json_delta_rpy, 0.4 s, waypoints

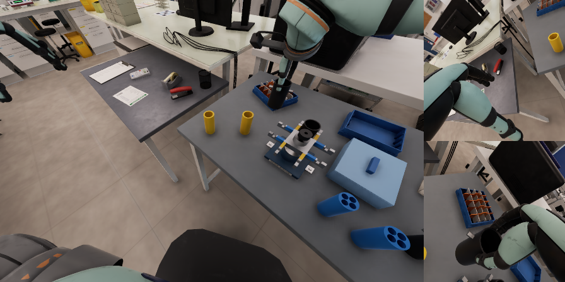R 584 -59 204, 1 1 -100, 95 -30 0, 39, tips 12 12 104, 17 63 105, 3 64 106. L 319 389 323, 0 0 -100, -100 0 0, 81, tips 13 10 103, 18 -89 104, 3 -90 105. Base. Camera 178 24 439, 56 20 -80, 26 -96 -5

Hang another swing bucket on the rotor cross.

{"right": {"position": {"x": -15.8, "y": -13.9, "z": 22.3}, "rotation": {"roll": -0.4, "pitch": 0.1, "yaw": -3.7}, "grip": 0.29, "thumb": {"thumb_x": 2.0, "thumb_y": 28.7, "thumb_z": -8.0}, "index": {"index_x": -0.7, "index_y": -17.6, "index_z": -4.8}, "middle": {"middle_x": 0.9, "middle_y": -11.1, "middle_z": -3.1}}, "left": {"position": {"x": 0.2, "y": 0.0, "z": 0.0}}}
